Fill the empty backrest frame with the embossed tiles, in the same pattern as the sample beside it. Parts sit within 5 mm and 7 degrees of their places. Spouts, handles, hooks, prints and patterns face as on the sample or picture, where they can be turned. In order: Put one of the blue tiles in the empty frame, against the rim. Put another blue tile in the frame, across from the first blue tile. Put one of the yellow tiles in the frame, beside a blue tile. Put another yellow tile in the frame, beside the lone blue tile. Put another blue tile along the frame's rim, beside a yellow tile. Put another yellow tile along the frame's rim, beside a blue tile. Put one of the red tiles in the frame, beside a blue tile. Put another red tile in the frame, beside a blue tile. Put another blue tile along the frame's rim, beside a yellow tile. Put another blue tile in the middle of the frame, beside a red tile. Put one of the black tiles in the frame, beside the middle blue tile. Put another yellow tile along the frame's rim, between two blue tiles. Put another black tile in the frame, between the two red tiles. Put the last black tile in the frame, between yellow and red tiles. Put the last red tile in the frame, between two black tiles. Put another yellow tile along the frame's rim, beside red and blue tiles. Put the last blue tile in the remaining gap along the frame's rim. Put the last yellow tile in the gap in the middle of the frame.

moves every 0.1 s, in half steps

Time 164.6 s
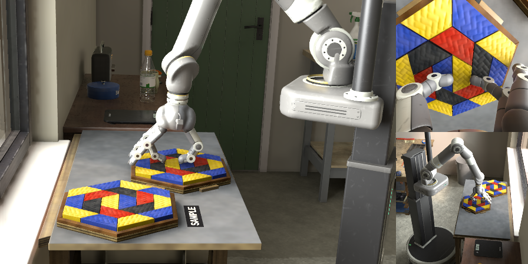C516 R489646672495600500401495490033t500470658i530614666m500527660r470614666e534491701

R500478500t500496500i500504497m500505500r500504497
R502458500t500497500i500507494r500507494e527478518
R506432501t500493504i500508493m500511508r500508493e546462524
R513412505t500489514i500507495m500517518r500507495e564450524
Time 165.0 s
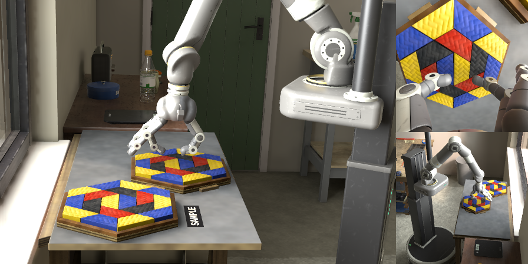C516 R489637672495600500401495490044t500465659i530619661m500533663r470620661e540486704

R523400505t500486517
R535402508i500503498r500503498
R543422511
R548446513
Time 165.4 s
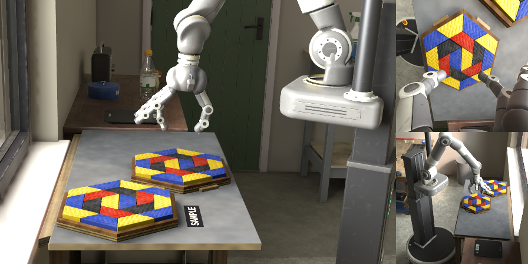C516 R496616674494600500401494490074t500450677i530625657m500548678r470625657e559474707

R546472512
R539492509t500500499
R527500506
R515500505
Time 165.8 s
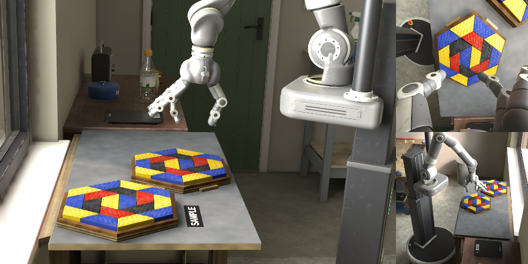C516 R504613675494600500401494490074t500450676i530625657m500548678r470625657e568470705

R508500502
R502500500
hold
hold
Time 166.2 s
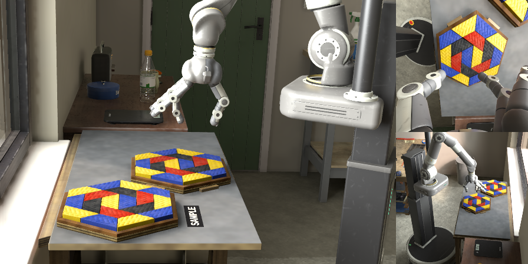C516 R506613676495600500401495490074t500450676i530625657m500548678r470625657e569470705

hold
hold
hold
hold
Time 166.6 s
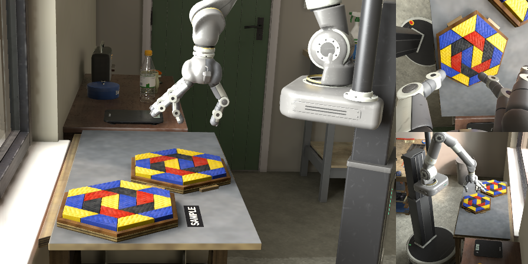C516 R506613676495600500401495490074t500450676i530625657m500548678r470625657e568470705

hold
hold
hold
hold
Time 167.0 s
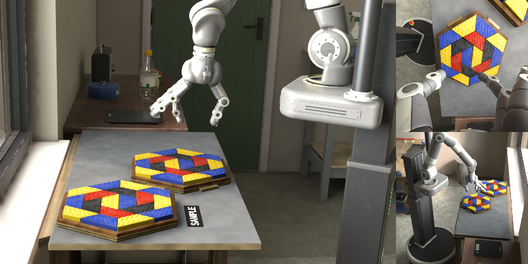C516 R506613676495600500401495490074t500450676i530625657m500548678r470625657e568470705

done
